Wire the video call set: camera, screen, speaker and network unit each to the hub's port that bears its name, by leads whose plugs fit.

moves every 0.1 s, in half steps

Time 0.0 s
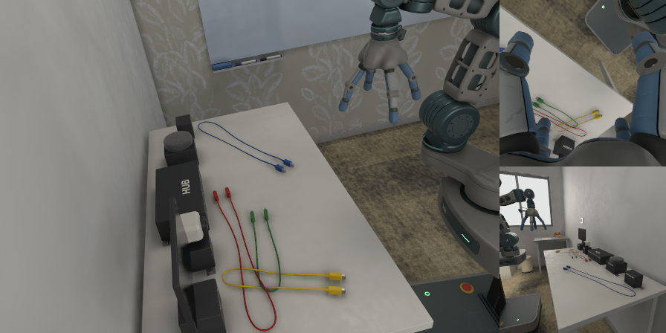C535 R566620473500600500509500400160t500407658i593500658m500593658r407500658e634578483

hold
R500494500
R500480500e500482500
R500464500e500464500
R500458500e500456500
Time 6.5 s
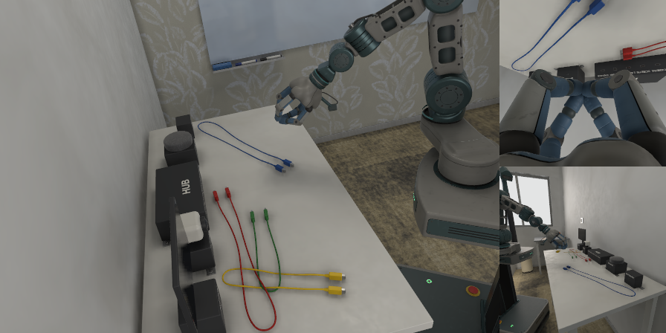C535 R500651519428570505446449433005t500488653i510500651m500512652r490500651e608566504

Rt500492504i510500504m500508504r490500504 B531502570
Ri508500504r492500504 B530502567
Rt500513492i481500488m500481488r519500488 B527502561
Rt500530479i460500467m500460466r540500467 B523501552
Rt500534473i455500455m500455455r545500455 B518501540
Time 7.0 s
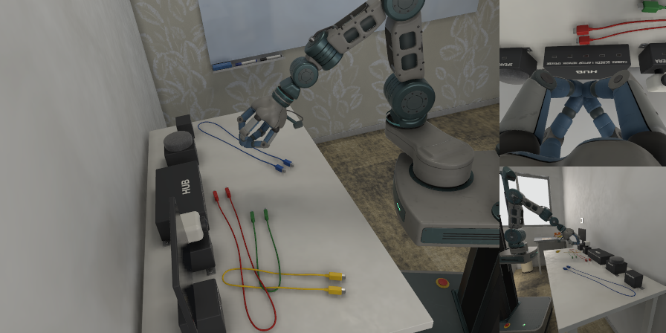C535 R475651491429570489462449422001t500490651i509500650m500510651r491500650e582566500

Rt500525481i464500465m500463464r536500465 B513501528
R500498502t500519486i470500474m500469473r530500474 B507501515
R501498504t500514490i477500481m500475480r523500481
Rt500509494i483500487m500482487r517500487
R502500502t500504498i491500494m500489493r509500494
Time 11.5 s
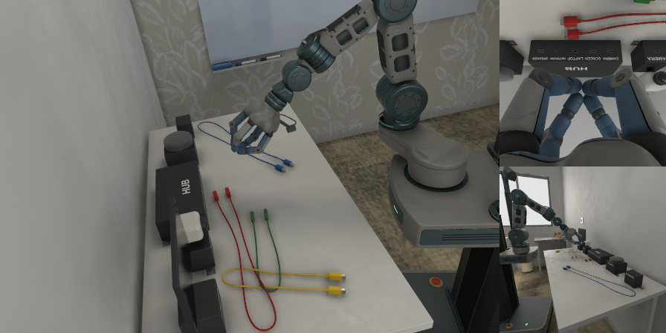C535 R471651485430569485466449421014t500483655i514500653m500516653r486500653e576566498

Rt500504499i495500498m500494497r505500498
Rt500523486i469500478m500469478r531500478
Rt500535473i454500456m500454456r546500457
Ri462500460m500461460r538500461
Rt500522483i468500470m500467469r532500470
Rt500516488i474500478m500473477r525500478
Rt500511492i481500485m500479484r519500485
Rt500506496i488500491m500486491r512500491
Rt500501499i495500497m500494496r505500497
Rt500496502i503500501m500502501r497500501
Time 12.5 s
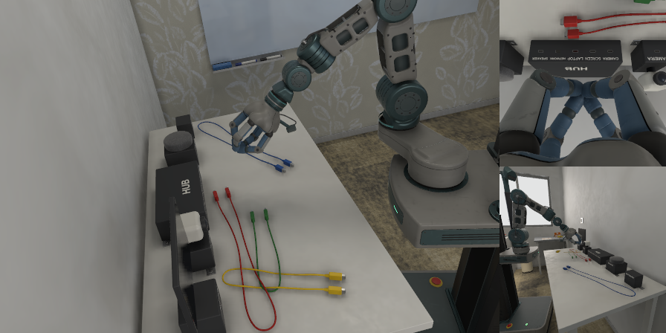C535 R471651485430569485466449421004t500488652i509500650m500511651r491500650e576566498

Rt500491505i511500506m500511506r489500506
Ri510500505m500510505
Rt500499501i502500502m500501501r498500502
Rt500519489i475500483m500473482r525500483
Rt500533476i457500462m500455461r543500462
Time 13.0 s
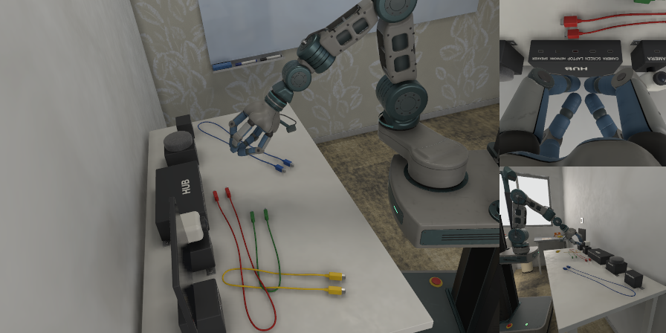C535 R471651485430569485466449421008t500486654i512500652m500513652r488500652e576566498

Rt500531475i458500458m500458458r541500458
Rt500524482i466500468m500465467r534500468
Rt500518487i472500476m500471475r528500476
Rt500514491i479500483m500477482r521500483
Rt500508495i485500490m500484489r515500490
Rt500503498i493500495m500492494r507500495
Rt500498501i501500500m500500499r499500500
Rt500493504i509500504m500508504r491500504
Rt500492504i510500505m500510505r490500505
Rt500498502i504500502m500503502r496500502
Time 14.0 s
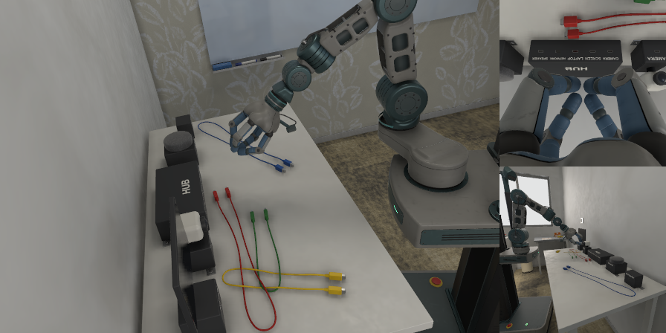C535 R471651485430569485466449421015t500483655i515500653m500517653r485500653e576566498

Rt500517490i477500485m500476484r523500485
Rt500532477i458500463m500457462r542500463
Rt500531475i458500459m500458458r542500459
Rt500524481i466500468m500465467r534500468
Rt500519487i472500477m500471476r528500477
Rt500514491i479500484m500477483r521500484
Rt500509495i485500490m500484489r514500490
Rt500503498i493500495m500491495r507500495
Rt500498501i501500500m500499500r499500500
Rt500493503i509500504m500508504r491500504
Rt500492504i510500505m500510505r490500505
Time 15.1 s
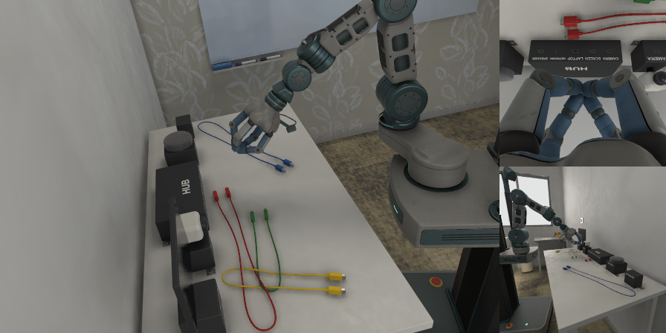C535 R471651485430569485466449421008t500486653i511500651m500513652r489500651e576566498

Rt500498501i504500502m500503501r496500502
Rt500517490i477500485m500477484r523500485
Rt500532477i458500463m500457462r542500463
Rt500531476i458500459m500458459r542500459
Rt500522484i467500471m500467471r533500471
Rt500517488i474500478m500473478r526500479
Rt500512492i480500485m500479485r520500485
Rt500507496i487500491m500486491r513500491
Rt500502500i495500497m500494497r505500497
Rt500496502i503500501m500502501r497500501
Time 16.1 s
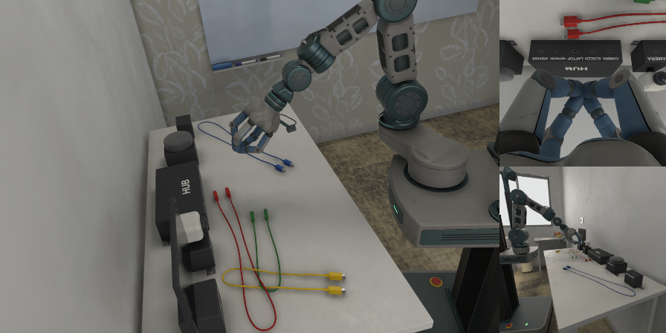C535 R471651485430569485466449421003t500489652i509500650m500511651r491500650e576566498

Rt500491504i511500505m500510505r489500505
Rt500492504i510500505r490500505
Rt500501500i499500500m500499500r501500500 B500500503
Rt500520488i473500482m500472481r527500482 B500500514
Rt500533476i455500461m500455460r544500461 B500500530
